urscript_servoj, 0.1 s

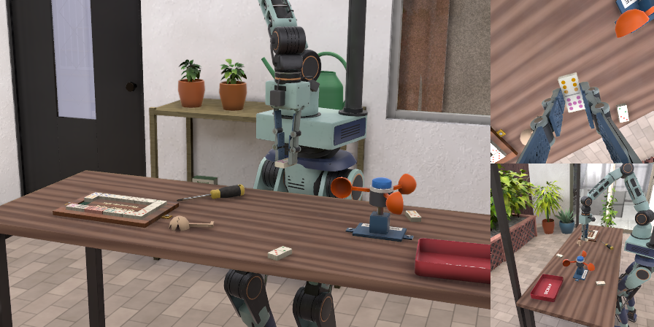R joints 13 29 52 114 -29 51 58, 405 211 189, 0 0 -100, 6 100 0, 27. Torso joints 386. Base. Camera 1825 1140 590, -78 -58 -24, -60 80 0
servoj([0.2219, 0.5020, 0.9005, 1.9908, -0.5076, 0.8898, 1.0064])
rq_move(206)
set_torso([0.386])
set_base([0.000, 0.000, 0.0000])

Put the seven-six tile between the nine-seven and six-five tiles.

servoj([0.3283, 0.5115, 0.8777, 2.0051, -0.5178, 0.8718, 0.8656])
rq_move(255)
